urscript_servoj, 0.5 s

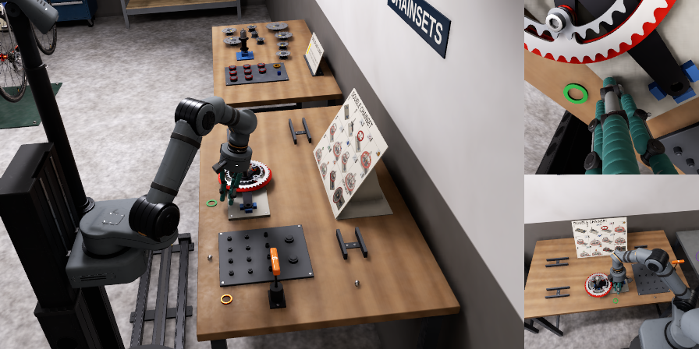R joints 19 -72 39 89 -7 72 -65, 391 278 37, -23 0 -97, 97 1 -23, 22. Torso joints 723. Base. Camera 449 -1100 1070, 4 82 -57, 100 -8 -5
servoj([0.3369, -1.2545, 0.6886, 1.5450, -0.1297, 1.2481, -1.1273])
rq_move(210)
set_torso([0.723])
set_base([0.000, 0.000, 0.0000])

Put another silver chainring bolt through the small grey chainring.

servoj([0.3716, -1.3514, 0.6426, 1.6154, -0.1764, 1.1158, -0.9788])
